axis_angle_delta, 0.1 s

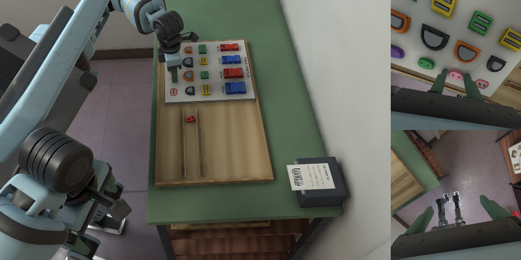R 396 -173 311, 0 0 -100, 0 -100 0, 110. L 319 449 39, 0 0 -100, 48 -88 0, 40. Base. Camera 641 -337 907, -17 55 -82, 96 27 -2

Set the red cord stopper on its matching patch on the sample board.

left position: 0.3 -0.5 1.5; rotation: 0.00 -0.04 1.00 0.5
base: 0.0 0.0 0.0
